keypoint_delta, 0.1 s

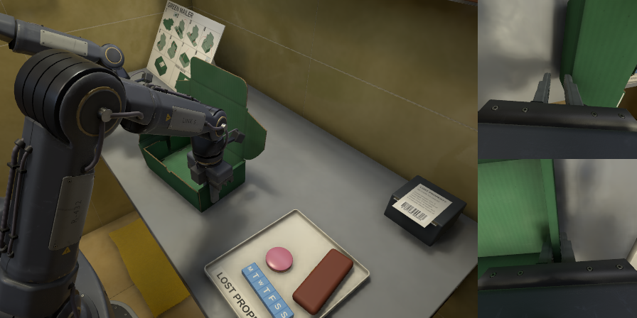R -74 592 559, -1 100 1, 71 1 -71, 9. L -278 545 758, 35 87 -35, 61 -50 -61, 22. Base. Camera 623, -1 65 76, 100 1 0

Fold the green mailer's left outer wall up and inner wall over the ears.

R499509501505500493498499500 L500494502533460466501507498 B500500500
